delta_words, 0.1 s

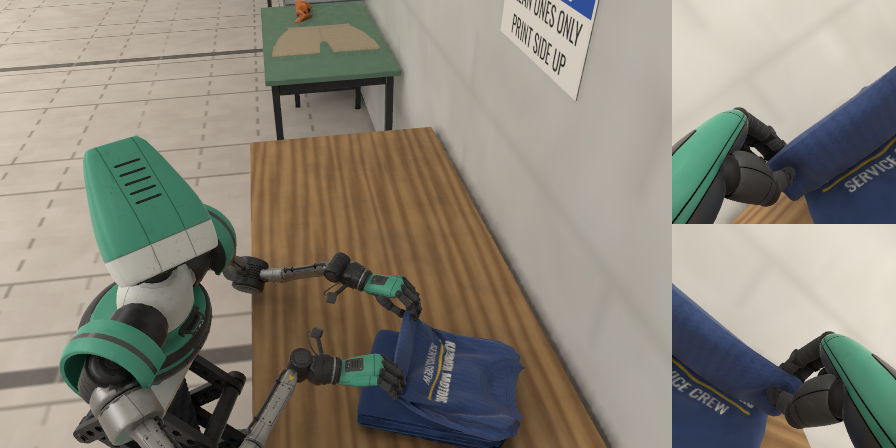R 93 1078 843, 64 77 -1, 76 -64 -3, 3, tips 22 43 122, 22 63 127, 3 59 125, -13 52 122, -27 54 109. L 149 1076 1048, 58 76 -28, -68 65 34, 3, tips 14 -43 122, 19 -62 126, 3 -61 126, -13 -55 122, -28 -55 109. Base. Camera 2019, -2 60 80, 100 3 0

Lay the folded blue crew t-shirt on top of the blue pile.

R left 14 down 17 away 3 tipaway 0 close 3t499530483i498473489m501490495r500501500l500500500 L left 14 down 18 away 2 tipaway 0 close 3t506470483i501523491m501512494r501502500l500500500 B500500500
